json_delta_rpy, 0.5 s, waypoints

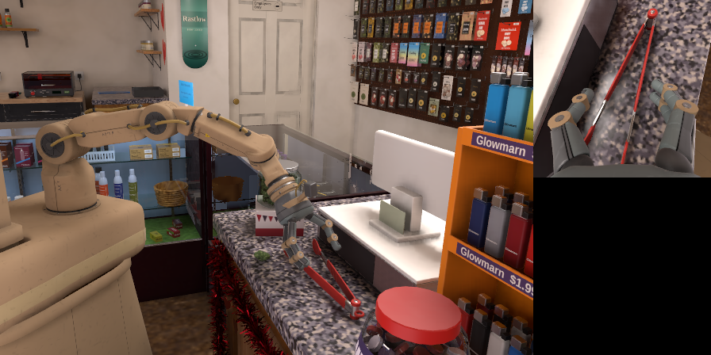R 126 -560 48, -22 -64 -74, -90 42 -10, 74, tips 0 -45 122, 10 44 123, -10 44 123. Camera -626 -807 423, 87 41 -28, 43 -90 1

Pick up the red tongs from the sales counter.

{"arm": {"position": {"x": -1.1, "y": -2.2, "z": -26.1}, "rotation": {"roll": -0.1, "pitch": -0.1, "yaw": 0.1}, "thumb": {"thumb_x": 0.0, "thumb_y": -0.1, "thumb_z": 0.0}}}
